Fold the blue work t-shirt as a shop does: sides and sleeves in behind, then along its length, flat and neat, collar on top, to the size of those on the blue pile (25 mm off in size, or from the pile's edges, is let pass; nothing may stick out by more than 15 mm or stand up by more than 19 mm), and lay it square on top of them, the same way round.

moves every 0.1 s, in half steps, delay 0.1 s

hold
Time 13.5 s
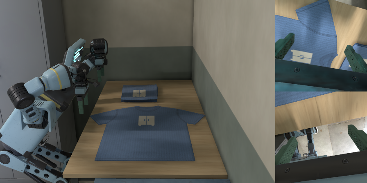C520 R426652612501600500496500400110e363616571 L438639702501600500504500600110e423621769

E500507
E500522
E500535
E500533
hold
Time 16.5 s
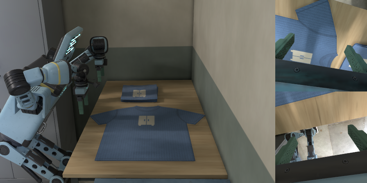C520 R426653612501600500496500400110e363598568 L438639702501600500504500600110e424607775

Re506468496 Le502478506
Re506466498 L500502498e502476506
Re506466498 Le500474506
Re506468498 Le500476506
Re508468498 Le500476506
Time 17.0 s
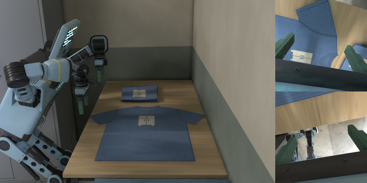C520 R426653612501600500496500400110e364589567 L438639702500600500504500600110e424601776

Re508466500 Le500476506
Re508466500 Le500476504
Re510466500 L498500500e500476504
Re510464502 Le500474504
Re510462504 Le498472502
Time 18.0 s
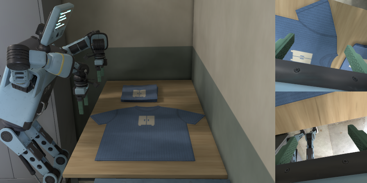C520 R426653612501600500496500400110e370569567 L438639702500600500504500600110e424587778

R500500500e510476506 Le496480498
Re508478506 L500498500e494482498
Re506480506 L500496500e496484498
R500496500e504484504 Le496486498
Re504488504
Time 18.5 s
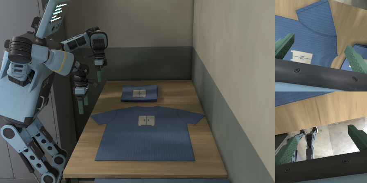C520 R426653612501600500496500400110e372562569 L438639702500600500504500600110e422581778

hold
hold
hold
hold
hold
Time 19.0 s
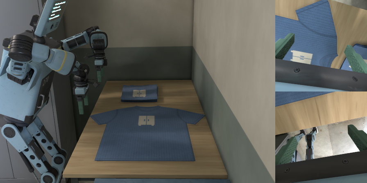C520 R426653612501600500496500400110e373561570 L438639702500600500504500600110e422580778

hold
E500505
E500524
E500553
E500578
E500585
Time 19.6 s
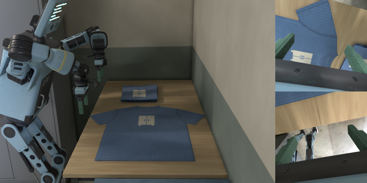C520 R426653612501600500496500400110e373561570 L438639702500600500504500600110e422580778

E500568
hold
hold
hold
hold
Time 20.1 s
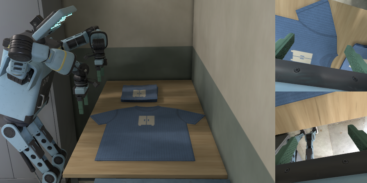C520 R426653612501600500496500400110e373561570 L438639702500600500504500600110e422580778

hold
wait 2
B503498500
B510494500
L502500498 B521487500
B533480500
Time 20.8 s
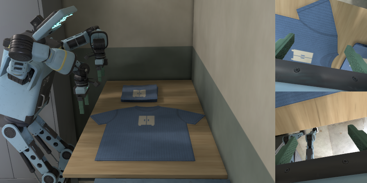C520 R428652611501600500496500400110e375560568 L440638701501600500504500600110e423580777

B543475501
B549471501
B553469501
B553468500
B552469500
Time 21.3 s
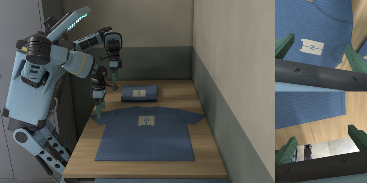C520 R453652595501600500496500400110e397561554 L465639685500600500503500600110e446580762

B548471500
B542475501
B533480501
B523486500
B512493500
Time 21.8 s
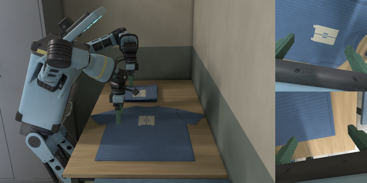C520 R476653580500600501496501400110e422561538 L488639670500600500503500600110e470580747

hold
hold
hold
hold
hold
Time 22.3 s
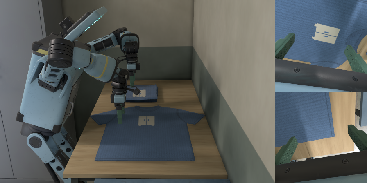C520 R477652580501600500496500400110e424560537 L489638670501600500503500600110e472580745

hold
hold
hold
R500500498
R500500494
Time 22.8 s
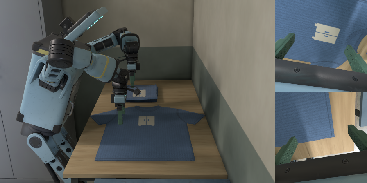C520 R477652580501600500496500400110e424560537 L489639669500600500503500600110e472580745

R500498486498498498500
R497498476
R495498466498498498500e476502487
R493496456498496498500e470502485
R490496450496494498500e463506481
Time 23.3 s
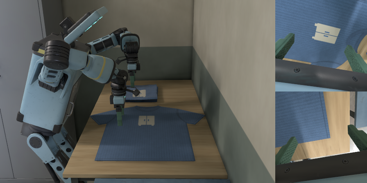C520 R477652574502600499498499400110e421561534 L489639669500600500503500600110e473580745

R486498446496492498500e459512477
R482502445496492498500e455516475
R480504445498490498500e451520474
R474510443498488498500
R472514447498486500500
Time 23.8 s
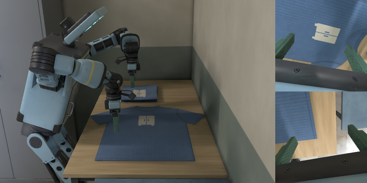C520 R472652559504600497507496400110e409565528 L489639669500600500503500600110e473580745

R470520453500484502500
R471526461500480502500e457546473
R473532469502478502500e459554473
R473536479504474502500e465558477
R476542489504470502500e471564479
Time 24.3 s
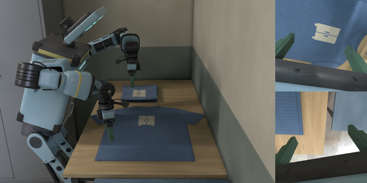C520 R464659548504600499525498403110e396577520 L489639669500600500503500600110e473580745

R482544501504468502500e481566481
R484546511504464502500e489570484
R491544520506460502500e498570488
R497544528506458502500e510568492
R501540532504458502500e516566493
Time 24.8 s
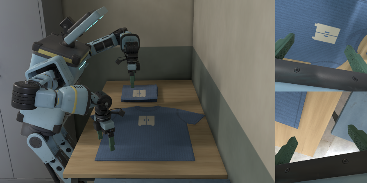C520 R460671550502600505556503417110e391595515 L489639669500600500503500600110e473580745

R505538538502456500500
R507534542502454500500
R509530540500454500500
R513524540500456498500e536540505
R513520540498458498500e540528507
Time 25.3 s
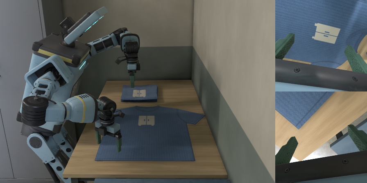C520 R462681561499600506585504447110e398611515 L489639669500600500503500600110e473580745

R515514540498458498500
R513512534496462498500
R511510528496468498500e532514507
R511506524496470498500
R511504518496474498500
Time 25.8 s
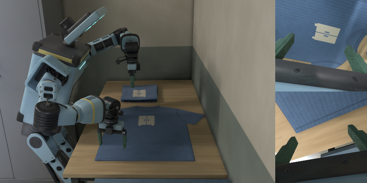C520 R466684570499600503598501480110e408618517 L489639669500600500503500600110e473580745

R507504516498480500500
R504502512498486498500e516500505
R504502506498492498500
R502500502
hold
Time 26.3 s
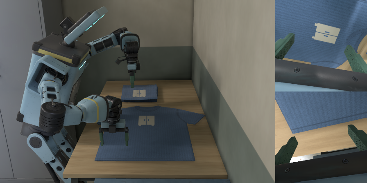C520 R468685573500600500600500494110e413619518 L489638669500600500503500600110e473580745

R500500500500500500500
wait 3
L498502496498498502500
L492502492494498504500
L486504486488496508500
L481504481484494513500e500508508
L477504475482490515500e500508508
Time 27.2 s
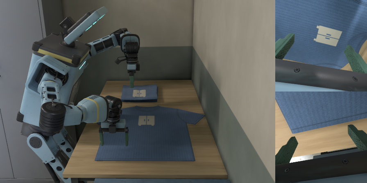C520 R468685573500600500600500494110e413619518 L488639668497600495501505600110e473582746

L471500469479488519500e500512512
L465498463473486523500e501518516
L465492457469482527500e501522518
L464486453467478529500e499522522
L464480451465474533500e499528524
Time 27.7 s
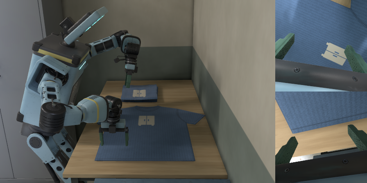C520 R468685573500600500600500494110e413619518 L480639658481594472486525596110e473585749

L466468449461472539500e497530528
L472460451461468543500e497532526
L482450453461464545500e495532528
L495442456460460549500e493534530
L507434462460456553500e491536532
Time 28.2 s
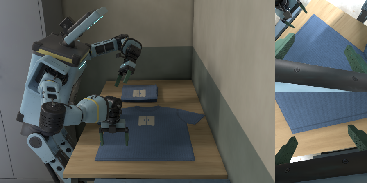C520 R468685573500600500600500494110e413619518 L472629645464567435448543573110e472593756

L523430469462452557500e489538534
L539430479464450561500e487538534
L556436490464448565500e485540534
L574444506466446569500e483540535
L589458519468444571500e481540535
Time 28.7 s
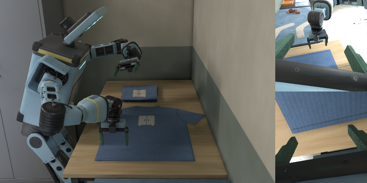C520 R468685573500600500600500494110e413619518 L480611638478521405405519526110e469602764

L597474533470444571500e479540533
L604494547474442573500
L604516561476442577500
L600540573478442577500
L593562585482442577500e471532533
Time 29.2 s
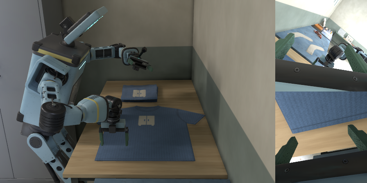C520 R468685573500600500600500494110e413619518 L506607648528496404415453477110e463612773

L579578592486442576500e471528531
L561596596490444576500e471528529
L541608599494446574500e469524527
L519618599496448572500e469522527
L499620602498448572500e469518525
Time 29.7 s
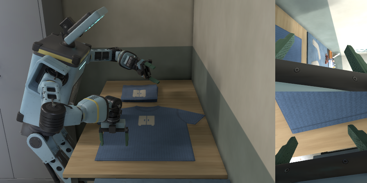C520 R467685573500600500600500494110e413619518 L525630673568523430487411457110e455620782

L477622599502452570500e469518525
L459610593506456566500e471512523
L445608590508458564500e471512521
L435594582510462560500e473508519
L424584576512466556500e475506517
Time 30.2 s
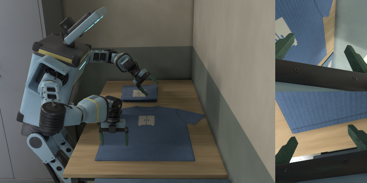C520 R468685573500600500600500494110e413619518 L517661700563568463559427466110e446624789

L418572571512468552500e475506517
L418558565514472548500e476506515
L420546557513476544500e480504511
L424538548513480540500e482502511
L431528544511484536500e484502509
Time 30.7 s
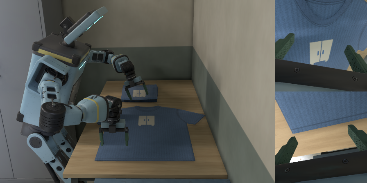C520 R468685573500600500600500494110e413619518 L496679718531594486593467482110e439626793

L437520538511486532500e486502508
L445514530509488526500e488502506
L457508525509492520500
L467506519507494516500
L476504513504496512500
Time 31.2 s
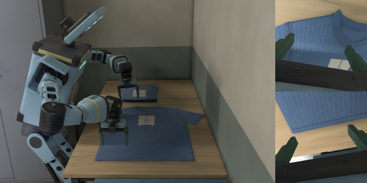C520 R468685573500600500600500494110e413619518 L479684728506600498600494493110e435626795

L486502506502498506500
hold
hold
hold
R500504500500500500496 L500504500500500500496
R500510502500500500484 L500510502500500500484
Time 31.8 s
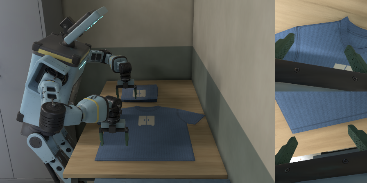C520 R468685573500600500600500494110e413619518 L476685730500600500600500495110e434625796

R500518502 L500520502
R502526500500500500484 L500526502502500500483
R502534500 L500532502
R502538502500500500482 L500538504500500500482
R502538500 L500540504
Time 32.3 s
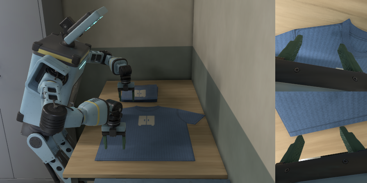C520 R468691573500600500600500494078e414621519 L476690730500600500600500495078e434628795

R502538500500500500486 L500538502500500500486
R502534502 L500534502
R502528500500500500496 L500530502500500500496
R502520500 L500522502
R502514500 L500512502
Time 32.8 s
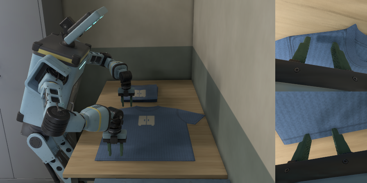C520 R468700574500600500600500494046e415625520 L476700731500600500600500495046e434631795

L500506500
hold
L500500500
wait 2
R500502500 L500502500
R500506500 L500506500
